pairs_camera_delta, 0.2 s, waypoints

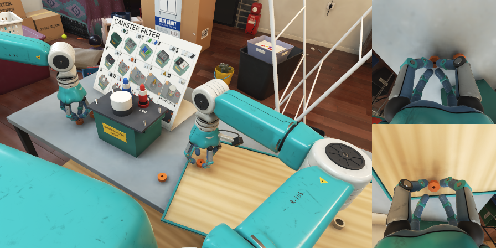R 45 99 713, -7 77 64, -93 18 -31, 35, tips 0 -24 123, 24 0 123, 0 24 123, -24 0 123. L -368 -27 837, -6 77 63, 11 -62 78, 13, tips 0 15 119, 11 0 118, 0 -11 118, -12 0 117. Base. Camera 566, 6 -77 -63

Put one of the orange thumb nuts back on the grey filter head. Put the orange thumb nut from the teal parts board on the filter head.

R: position x=+0 y=+8 z=+7 rotation rx=+0.1 ry=+0.0 rz=+0.0 grip=+1 index index_x=+0 index_y=+0 index_z=+0 middle middle_x=+0 middle_y=+0 middle_z=+0 ring ring_x=-1 ring_y=+0 ring_z=+0 | L: position x=+0 y=+8 z=+7 grip=+22 thumb thumb_x=+0 thumb_y=+9 thumb_z=+5 index index_x=+12 index_y=+0 index_z=+6 middle middle_x=+0 middle_y=-12 middle_z=+6 ring ring_x=-12 ring_y=+0 ring_z=+6 | base forward=+0 left=+0 turn_left=+0.0
